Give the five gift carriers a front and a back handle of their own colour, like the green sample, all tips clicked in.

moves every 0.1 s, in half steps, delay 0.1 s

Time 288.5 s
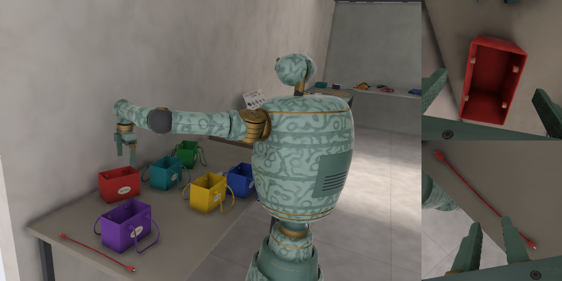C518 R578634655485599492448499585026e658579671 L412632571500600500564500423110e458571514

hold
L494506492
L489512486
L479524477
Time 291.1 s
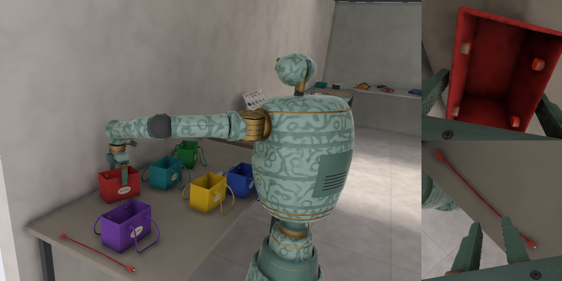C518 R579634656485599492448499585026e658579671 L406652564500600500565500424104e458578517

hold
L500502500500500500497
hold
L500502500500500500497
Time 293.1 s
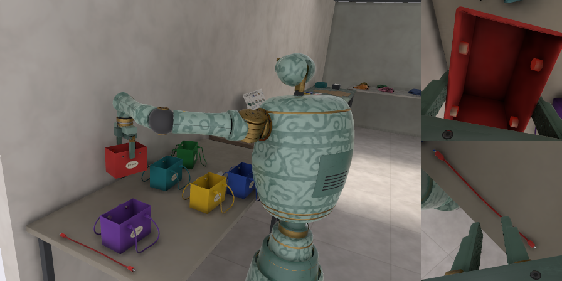C518 R579634656485599492448499585026e658579671 L415622569499600500571501430090e459571512

L605470565500472498500
L609490567500472500500e495490516
L613502567500470500500e493490526
L613506567500470498500e492488538
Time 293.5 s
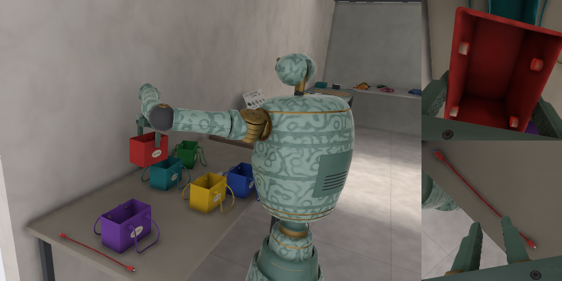C518 R579634656485599492448499585026e658579671 L438616583499600500584501447090e459568513

L613508569500470498500
L613508569500470498500
L615510569500472498500
L615510569502472500500
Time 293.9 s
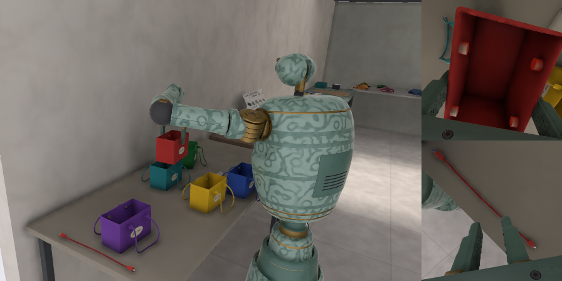C518 R579634656485599492448499585026e658579671 L462618598499600499594501467090e457566524

L613508569502470500500
L613508567500470498500
L615510567500470498500
L615510567502470498500
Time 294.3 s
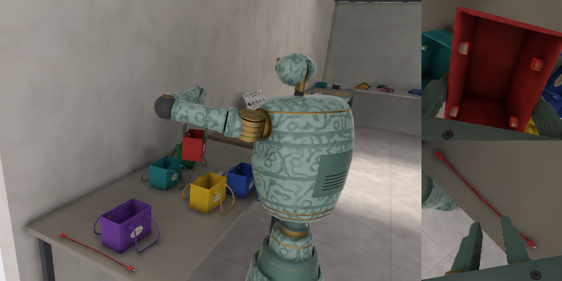C518 R579634656485599492448499585026e658579671 L487619613499600500599501489090e458566544

L613508569502470500500
L613508569500470500500
L615510567500472498500
L615514567502472498500
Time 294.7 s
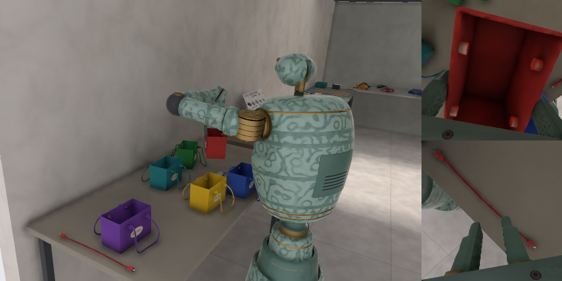C518 R579634656485599492448499585026e658579671 L511621628499600499599501512090e465568568

L613522565502472500500
L607540563502472500500
L599564557502474498500
L578584544500480498500
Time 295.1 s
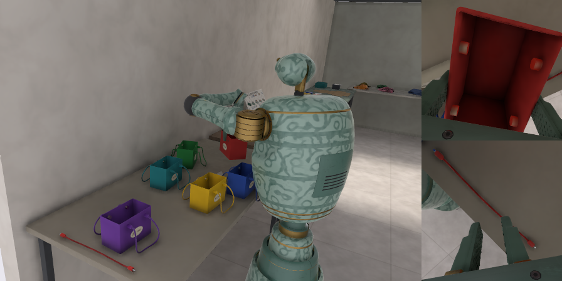C518 R579634656485599492448499585026e658579671 L535627642499600500594501533090e481572589

L553602529502486500500
L531600517502492500500
L516580505
L506554500
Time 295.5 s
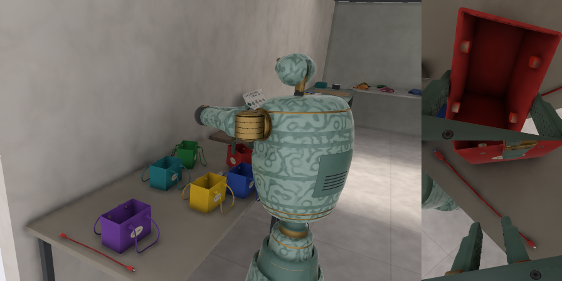C518 R579634656485599492448499585026e658579671 L545647648499600499591501542090e493585597

L502532498
L500520498
hold
hold
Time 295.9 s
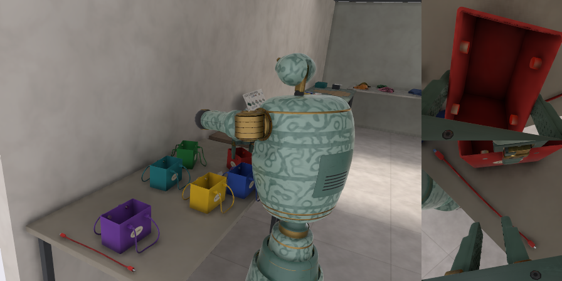C518 R579634655485599492448499585026e658579671 L545651648500600501591499542090e493589597

hold
L502514498498500502520
hold
hold
hold
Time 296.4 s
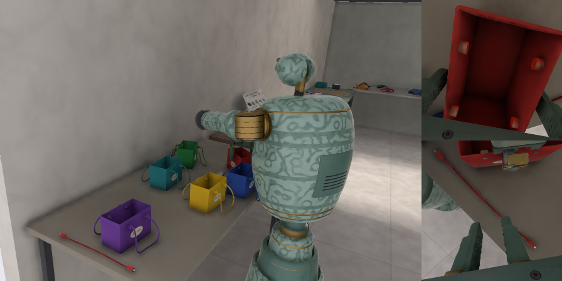C518 R579634656485599492448499585026e658579671 L545653648500600500591500542110e494590597

L500498498
R508502504500494500500 L500486500
R516502509500484500500 L500474500
R531502517500470500500 L502458498
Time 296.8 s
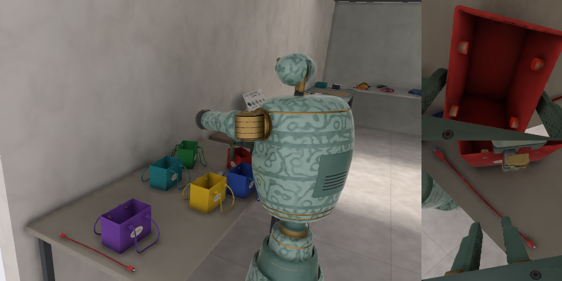C518 R579634656485599491446499584026e659579671 L545652648499600500591501542110e494589598

R545502524500456500500 L498446498
R560502533500442500500 L481452489
R570502543500430500500 L461464478498498498500
R572500545500424500500 L430476465
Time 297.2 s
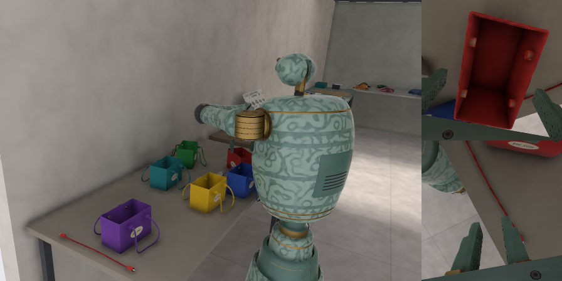C518 R589634662489599487422499562026e667577668 L544641647499600500591501542110e491583597

R574500544502424500500 L406484454496498498500
R576502544502424498500 L395490447496498498500
R578502544502422498500 L391494443496498498500
R576502544502422500500 L389498441494498498500
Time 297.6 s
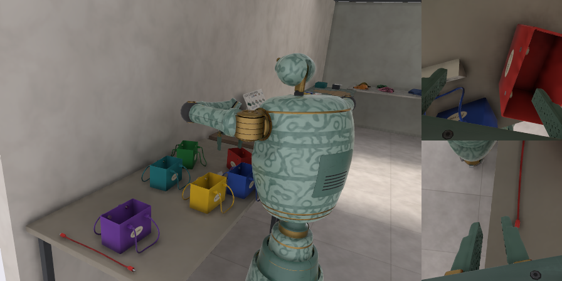C518 R606634672498599483400499509026e677574663 L525637638501600498590500543110e476579584

R576502544502424500500 L389500443494498498500
R578502546502424498500 L387500443494498498500
R578502546502424498500 L387500443496498498500
R576502546502422500500 L389500443496498498500
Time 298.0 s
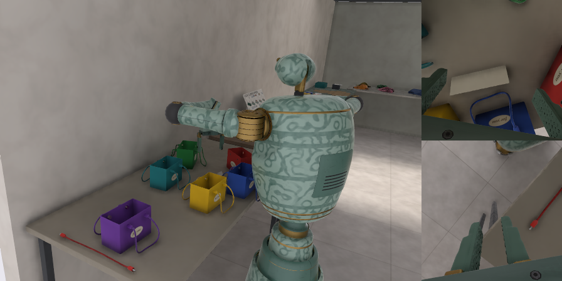C518 R623634682507599485412499452026e684573658 L500636625503600495589500545110e463577565

R576500546502422500500 L391498443496498498500
R578502548502422498500 L389500443494498498500
R576502546502422498500 L389500443
R576502546502424500500 L389500443496498500500
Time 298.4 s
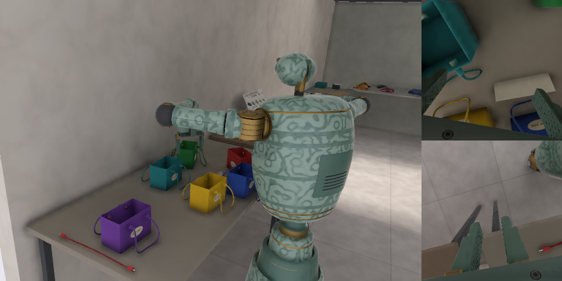C518 R641634692513599492454499411026e691573653 L475635613505600492589499546110e458574547

R578502546502424500500 L389498443494498498500
R576500546502424498500 L389498443494498498500
R572500545502426498500 L391500445496498500500
R562502539500436500500 L400500451496498500500
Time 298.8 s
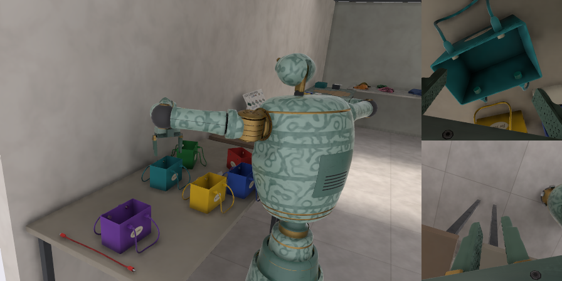C518 R658634702515599501511500401026e697575647 L450635601507599489588499547110e456573535

R551502530500448500500 L416500458
R535502520502464500500 L441500471498498500500
R521502513502478500500 L465500484
L484502493
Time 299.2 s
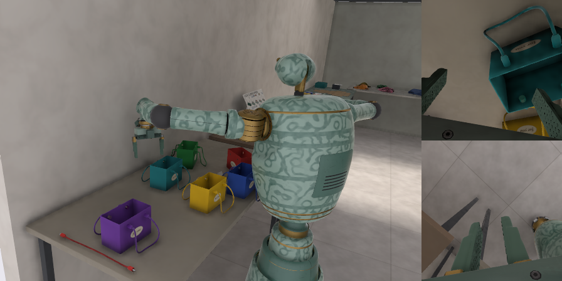C518 R669634709513599508549500413026e700577643 L432634592508599487588499548110e456572533

R502502502500498498500
hold
hold
R500502498
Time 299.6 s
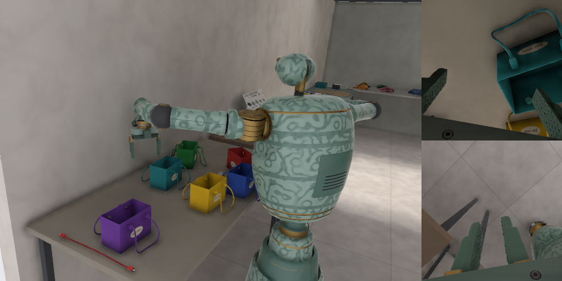C518 R671634710514599508553500415026e700577643 L430634591508599487588500548110e456572533

B496502507
B488507520
L500502494500500500500 B479511535
B471515547
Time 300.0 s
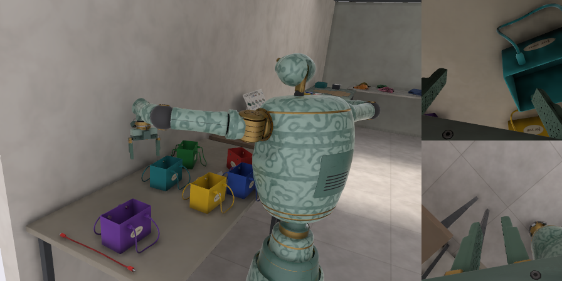C518 R668635710513599508554500416026e697577643 L429634587508599486587500550110e457572526

B464517557
B460519564
B457521569
L500500498 B456521571
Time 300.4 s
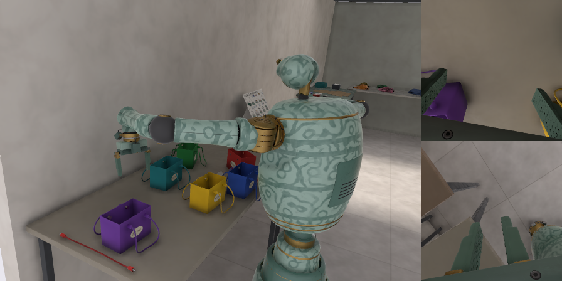C518 R644634704512599510566500425026e682577642 L427635545510599488578500562110e465572487

B457520569
B459520566
B464518558
B471515548
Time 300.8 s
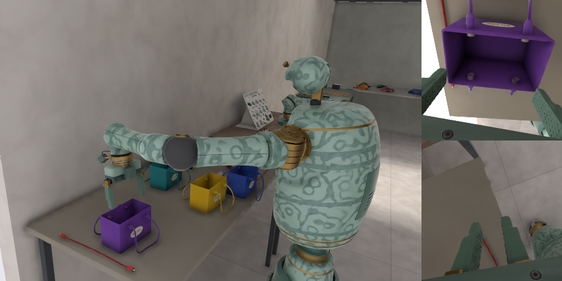C518 R610634687509599513582500443026e663577637 L437634481512599491561500579110e484572439

B478511537
B486507523
B494503509
hold
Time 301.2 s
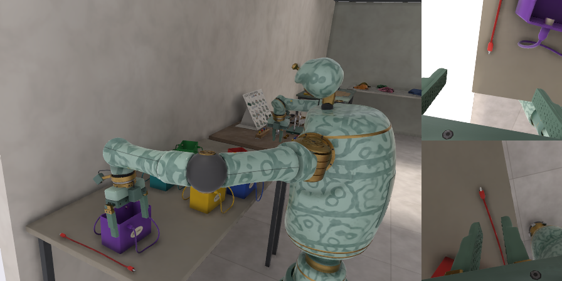C518 R595634676508599514588500453026e654577633 L447634451513599492551500586110e499572415

hold
hold
hold
hold
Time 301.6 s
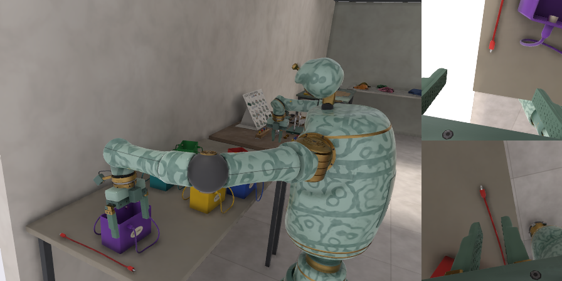C518 R594634676508599514588500453026e654577633 L447634451513599492551500586110e499572415

hold
R500512506 L500512500500500500460
R498526510 L502526496500500500460
R495548520 L502548494500500500460
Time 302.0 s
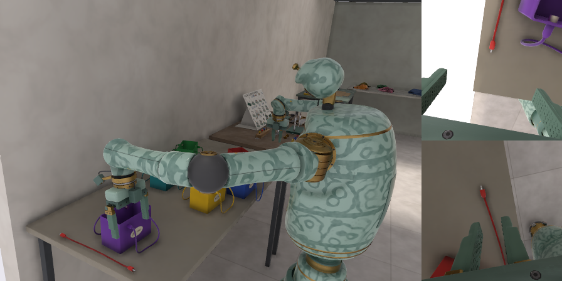C518 R595635677507599514588500453026e653577633 L447635451513599492551500586101e499573415

R493566530 L500568494500500500460
R494576534 L498576494500498500465
R494574532 L500570494
R495554522500498502500 L502552494
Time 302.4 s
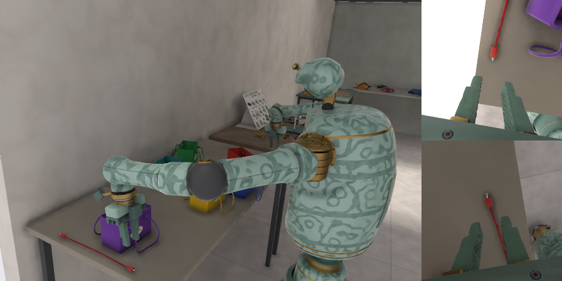C518 R593646682508599514588499453026e647577636 L447646450514599492551500586027e499578416

R499532514 L502532496
R500516506 L500516498
hold
R500502500
